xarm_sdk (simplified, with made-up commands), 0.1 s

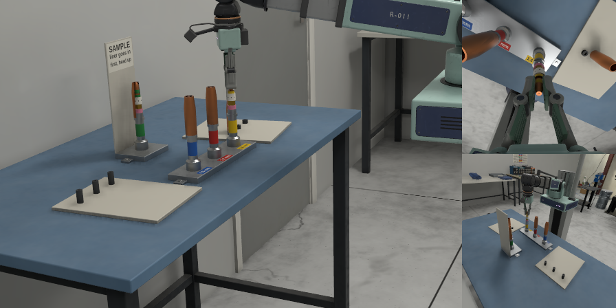R 604 166 1017, 0 0 -100, 53 -85 0, 11. Camera -205 1782 1388, 43 -85 -29, -90 -44 -5
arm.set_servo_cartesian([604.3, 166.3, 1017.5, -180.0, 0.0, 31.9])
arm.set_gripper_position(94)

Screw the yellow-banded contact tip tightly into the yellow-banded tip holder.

arm.set_servo_cartesian([604.3, 166.4, 1017.7, -180.0, 0.0, 30.3])
arm.set_gripper_position(0)
